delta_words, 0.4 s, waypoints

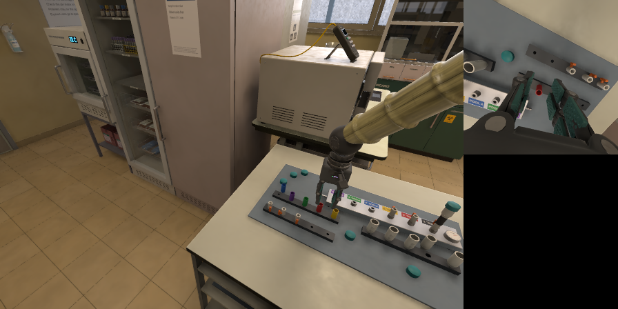R 325 539 529, 1 100 0, -91 1 42, 36. Base. Camera 672, 0 56 83, 100 0 0

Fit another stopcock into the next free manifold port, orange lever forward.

R left 82 down 44 near 1 ccw 1 B500500500
